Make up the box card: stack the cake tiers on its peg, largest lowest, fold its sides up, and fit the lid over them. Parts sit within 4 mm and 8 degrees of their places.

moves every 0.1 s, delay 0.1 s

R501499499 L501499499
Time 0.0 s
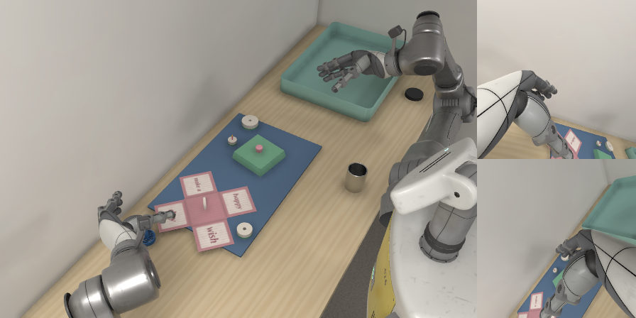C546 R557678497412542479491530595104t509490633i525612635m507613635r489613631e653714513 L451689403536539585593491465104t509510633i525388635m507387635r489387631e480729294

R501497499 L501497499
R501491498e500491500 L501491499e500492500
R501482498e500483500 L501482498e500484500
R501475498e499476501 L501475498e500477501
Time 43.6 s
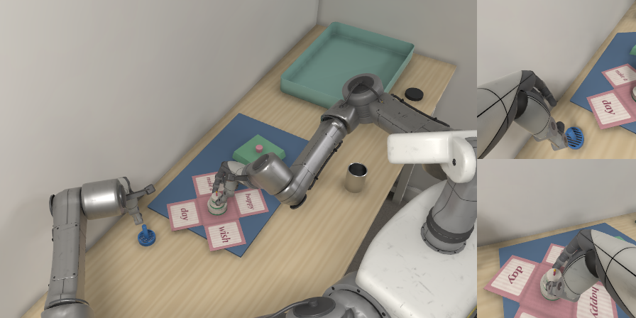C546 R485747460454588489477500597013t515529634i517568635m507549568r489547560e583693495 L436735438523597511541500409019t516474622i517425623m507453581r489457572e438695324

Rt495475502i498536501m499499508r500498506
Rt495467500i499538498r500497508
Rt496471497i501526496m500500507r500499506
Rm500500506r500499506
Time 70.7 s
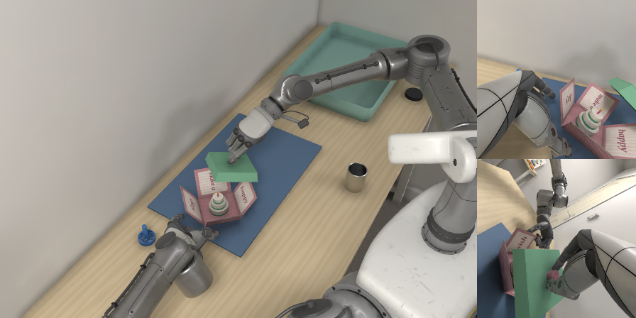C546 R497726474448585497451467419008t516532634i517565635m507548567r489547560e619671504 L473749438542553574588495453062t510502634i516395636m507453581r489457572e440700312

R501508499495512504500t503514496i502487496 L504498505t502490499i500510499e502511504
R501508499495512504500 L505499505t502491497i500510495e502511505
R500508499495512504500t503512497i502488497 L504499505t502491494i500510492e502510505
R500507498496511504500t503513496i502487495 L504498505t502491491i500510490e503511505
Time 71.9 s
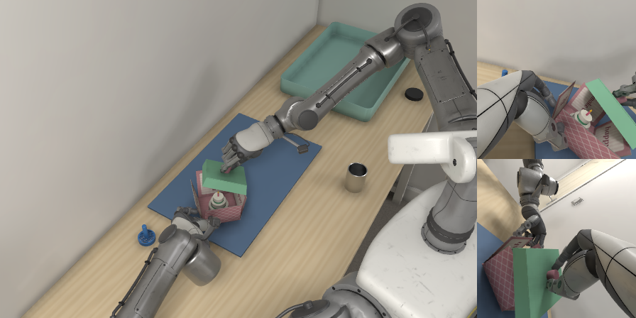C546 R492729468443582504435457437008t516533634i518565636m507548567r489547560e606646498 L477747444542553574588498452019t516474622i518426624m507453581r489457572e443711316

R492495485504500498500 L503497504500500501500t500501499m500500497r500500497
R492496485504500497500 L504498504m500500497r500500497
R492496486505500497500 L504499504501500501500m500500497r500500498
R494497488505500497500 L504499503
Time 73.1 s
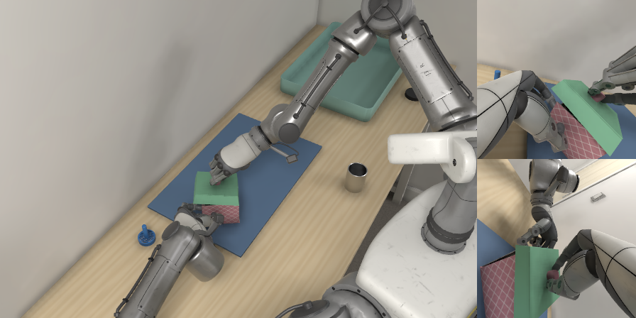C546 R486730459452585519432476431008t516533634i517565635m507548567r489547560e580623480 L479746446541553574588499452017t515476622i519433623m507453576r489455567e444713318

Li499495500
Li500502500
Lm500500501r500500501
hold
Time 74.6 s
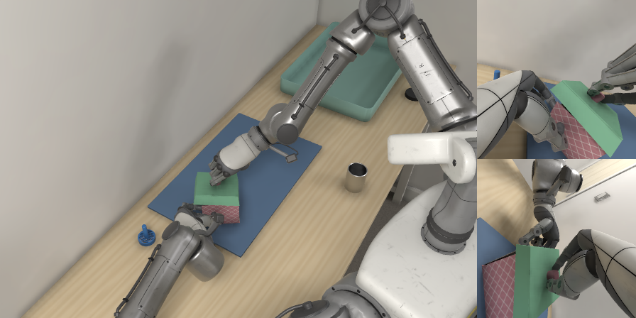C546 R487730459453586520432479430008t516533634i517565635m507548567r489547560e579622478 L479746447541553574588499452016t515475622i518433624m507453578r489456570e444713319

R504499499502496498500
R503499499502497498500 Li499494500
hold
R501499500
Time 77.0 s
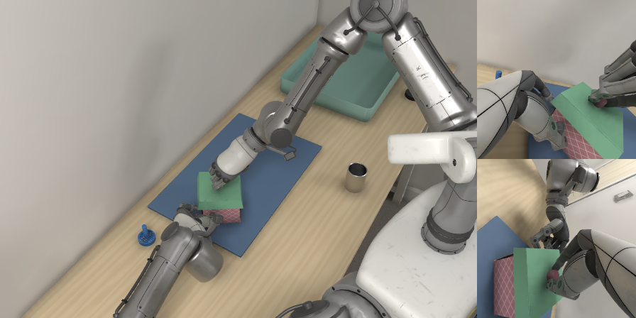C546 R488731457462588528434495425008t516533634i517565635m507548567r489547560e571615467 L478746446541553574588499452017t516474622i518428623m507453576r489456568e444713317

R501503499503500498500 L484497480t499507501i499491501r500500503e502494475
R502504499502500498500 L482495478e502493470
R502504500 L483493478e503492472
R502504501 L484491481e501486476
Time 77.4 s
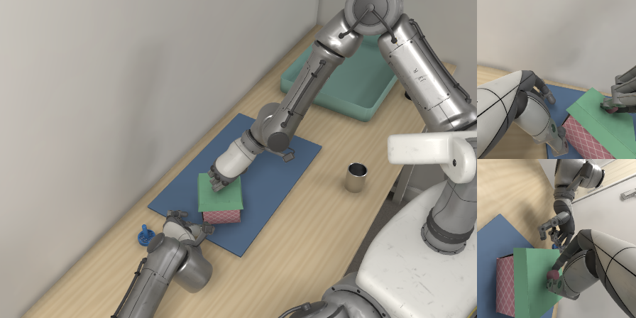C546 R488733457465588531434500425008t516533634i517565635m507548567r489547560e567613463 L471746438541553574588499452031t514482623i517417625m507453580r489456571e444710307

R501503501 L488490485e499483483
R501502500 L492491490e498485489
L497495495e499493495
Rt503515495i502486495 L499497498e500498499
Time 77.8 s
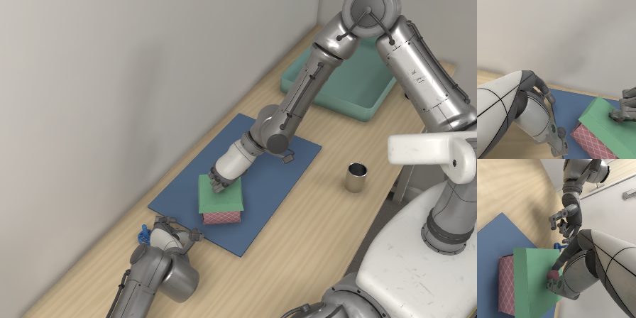C546 R488734457465588531434500425008t516533634i517565635m507548567r489547560e567614463 L466742432541553574588499452032t514482623i517417625m507453580r489456571e444704299

R501501500t503518494i503483494
Rt504521493i504480493
Rt503517495i503484494
Rt501506499i501495499
R502500500t500499500i499500500
Ri499501500
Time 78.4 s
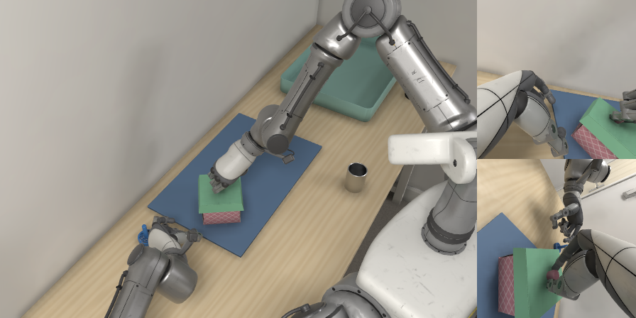C546 R488734457465588531434500425009t515532634i517565636m507548567r489547560e567614463 L465742431541553574588499452032t514482623i517417625m507453580r489456571e445704299

Rt500499500i499501500
Rt500499500i500501500
Rt500497500i500503500
Rt499493500i500510500m500499503r500498503
R501497499t499491500i500515499m500499504r500497507
R502486499t499491500i500518499m500499509r500497507
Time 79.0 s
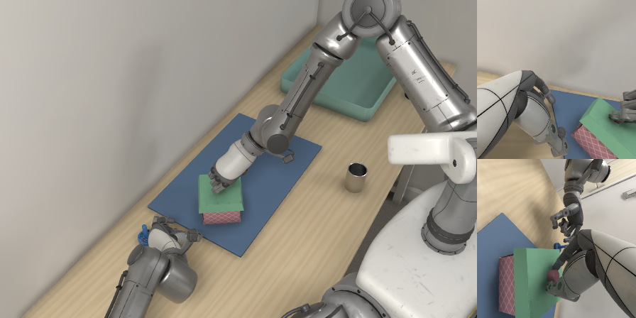C546 R488734457465588531434500425014t515528634i517569635m507548568r489547560e567614463 L465742431541553574588499452032t514482623i517417625m507453580r489456571e445704299

R503474498t499495500i499510500m500499508r500498507
R509464493t500498500i500502500m499500507r500499505
R515461487i500497501m499500504
R516465486e520473482
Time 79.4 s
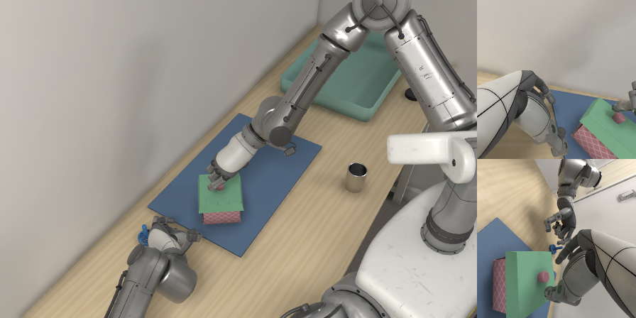C546 R489726456465588531434500425029t514520634i516584635m507547577r489543569e572608461 L465742431541553574588499452032t514482623i517417625m507453580r489456571e445704299

R514473488e514479483
R509485493m500500501e508489491
Re502497499
hold
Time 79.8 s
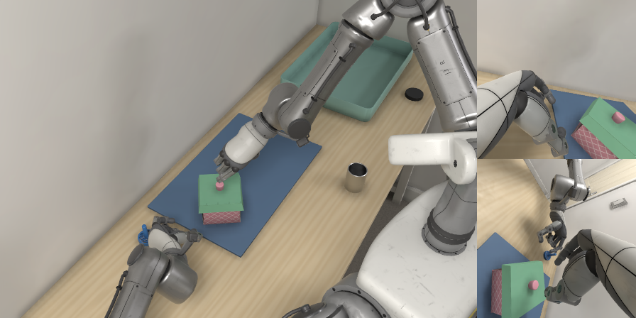C546 R494714451465588531434500425028t514520634i516582636m506547580r489543571e579598454 L465742431541553574588499452032t514482623i517417625m507453580r489456571e445704299

hold
hold
hold
hold
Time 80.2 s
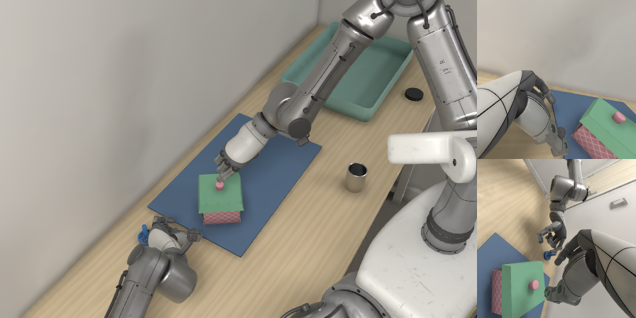C546 R495714452465588531434500425028t514520634i517582636m506547580r489543571e579598454 L465742431541553574588499452032t514482623i517417625m507453580r489456571e445704299

R502499500
hold
hold
hold
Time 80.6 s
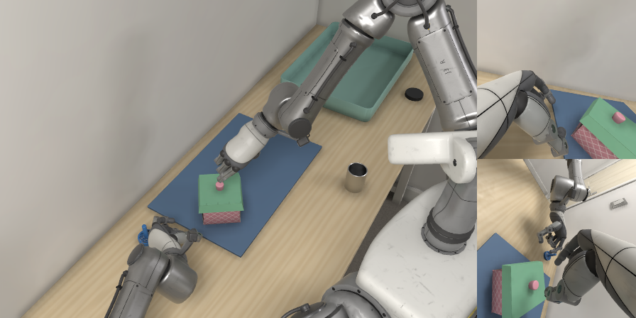C546 R495714452465588531434500425028t514520634i517582636m506547580r489543571e579598454 L465742431541553574588499452032t514482623i517417625m507453580r489456571e445704299

hold
hold
hold
hold
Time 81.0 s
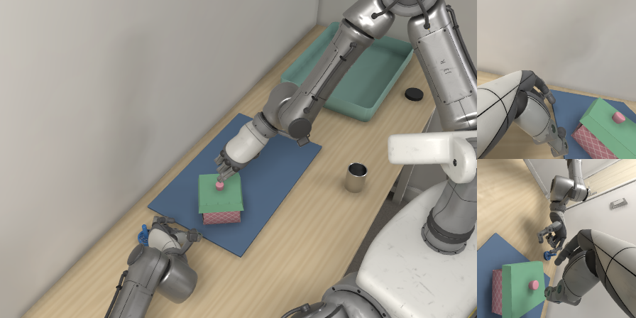C546 R495714451465588531434500425028t514520634i517582636m506547580r489543571e579598454 L465742431541553574588499452032t514482623i517417625m507453580r489456571e445704299

done
